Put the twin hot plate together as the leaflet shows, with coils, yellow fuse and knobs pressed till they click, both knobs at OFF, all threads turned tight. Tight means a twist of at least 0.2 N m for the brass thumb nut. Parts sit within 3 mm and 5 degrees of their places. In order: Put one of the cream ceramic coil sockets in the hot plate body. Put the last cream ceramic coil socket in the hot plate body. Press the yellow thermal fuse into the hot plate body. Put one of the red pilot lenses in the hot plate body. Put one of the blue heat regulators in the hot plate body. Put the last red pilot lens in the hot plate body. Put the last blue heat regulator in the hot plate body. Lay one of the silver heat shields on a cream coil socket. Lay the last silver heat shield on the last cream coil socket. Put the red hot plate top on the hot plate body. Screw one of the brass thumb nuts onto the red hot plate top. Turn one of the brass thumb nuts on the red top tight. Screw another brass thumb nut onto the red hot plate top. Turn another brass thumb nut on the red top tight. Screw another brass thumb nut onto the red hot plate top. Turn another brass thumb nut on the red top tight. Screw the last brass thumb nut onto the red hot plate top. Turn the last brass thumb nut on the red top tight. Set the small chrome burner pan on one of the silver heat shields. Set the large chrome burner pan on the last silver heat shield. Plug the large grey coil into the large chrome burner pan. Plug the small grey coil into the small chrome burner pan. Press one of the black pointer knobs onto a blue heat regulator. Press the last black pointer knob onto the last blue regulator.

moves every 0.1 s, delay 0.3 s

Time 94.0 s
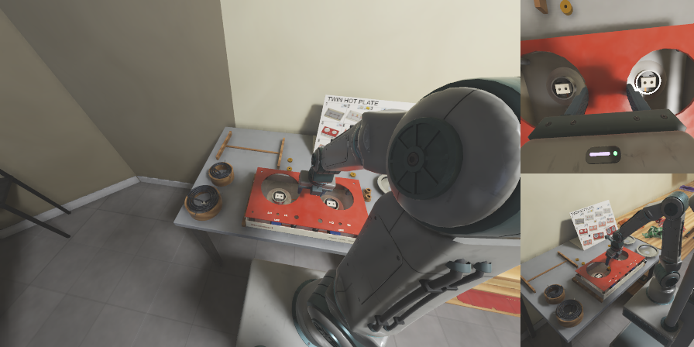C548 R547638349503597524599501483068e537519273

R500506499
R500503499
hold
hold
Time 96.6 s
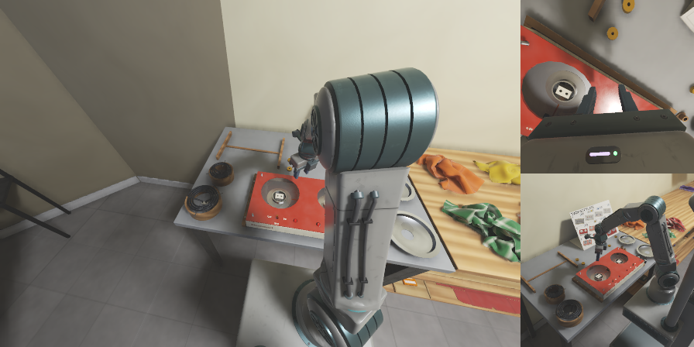C548 R541634375501599510581493559041e525527297

R491523540494464500500
R493529528496474501500
R496530516499485501500e499521524
R498519506
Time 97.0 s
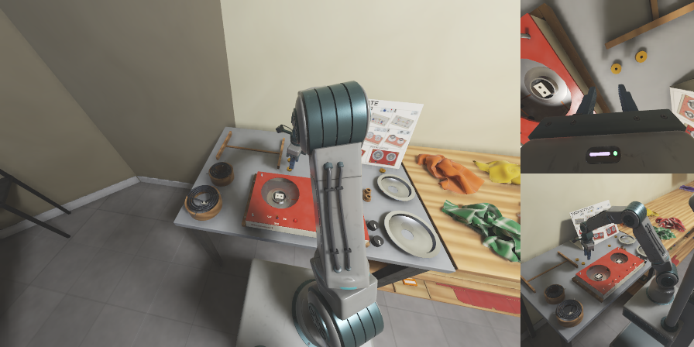C548 R536639392501600501537498593041e525539316

R499507501500498500500
R500500499500500500500
hold
R500501500
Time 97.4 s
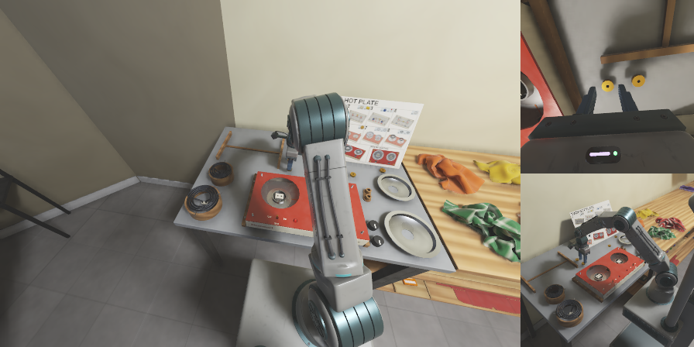C548 R535647397500600500524500597041e525545323

R501505500501499500500
R502510500501498501500
R502513500
R502513500500499500500
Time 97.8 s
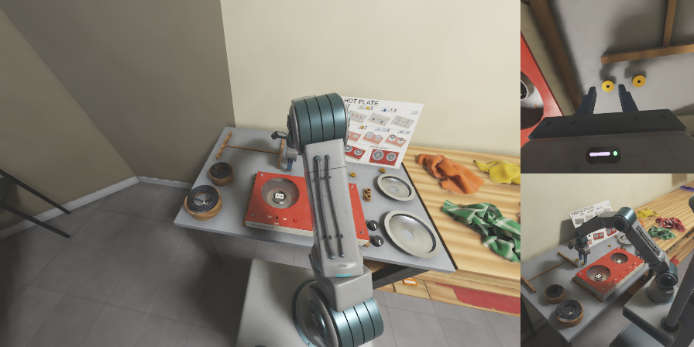C548 R535648397500600500524500597041e525545323

R500509500
R500505500
hold
hold
